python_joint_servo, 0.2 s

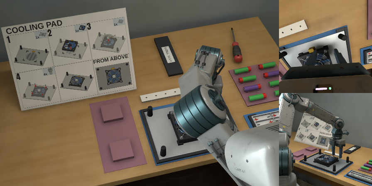R joints -63 52 -60 99 51 60 160, 549 212 52, 2 -1 -100, 10 -100 1, 58. Torso joints 453. Base. Camera -353 355 1181, 64 5 -77, 7 -100 -1
arm.servo_j([-1.107, 0.902, -1.050, 1.721, 0.885, 1.052, 2.797])
arm.gripper.move(0.058)
torso.move(0.453)
base.move(0.000, 0.000, 0.000)

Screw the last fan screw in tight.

arm.servo_j([-1.171, 0.839, -1.094, 1.785, 0.890, 0.969, 2.785])
arm.gripper.move(0.060)
